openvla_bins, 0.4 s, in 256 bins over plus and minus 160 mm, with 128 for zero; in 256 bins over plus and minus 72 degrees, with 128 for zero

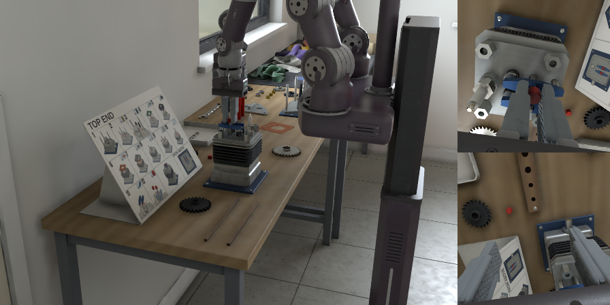R 3 -201 1756, 0 93 36, 94 12 -32, 78. L 4 -102 1610, 1 93 36, -94 -12 32, 15. Base. Camera 694, 0 -93 -36

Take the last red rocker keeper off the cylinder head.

134 148 87 128 128 128 212 123 128 102 128 128 128 0 128 128 128
